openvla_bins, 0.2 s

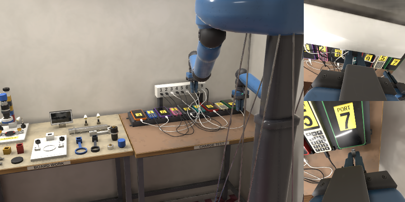R 549 48 2004, 2 94 34, 97 -11 23, 11. L 272 -67 2064, 3 94 35, 97 -11 22, 15. Base. Camera 1608, -3 -94 -34

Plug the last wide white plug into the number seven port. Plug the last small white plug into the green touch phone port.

127 127 129 128 129 128 0 128 128 129 127 128 128 0 128 128 128
